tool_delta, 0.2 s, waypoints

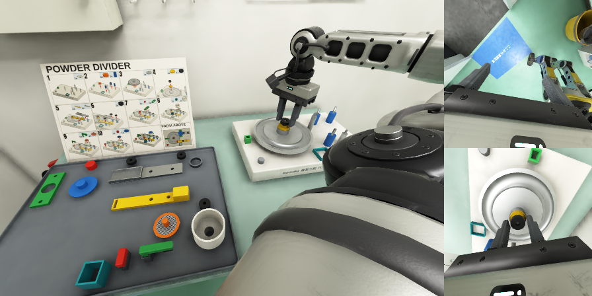R 200 298 466, 0 100 0, -63 0 78, 36. L -428 225 -287, 0 100 0, 68 0 73, 110. Base. Head -47 42. Camera 422, 0 67 74, 100 0 0

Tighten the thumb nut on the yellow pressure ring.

R500500499500500448501 L500500500 B500500500
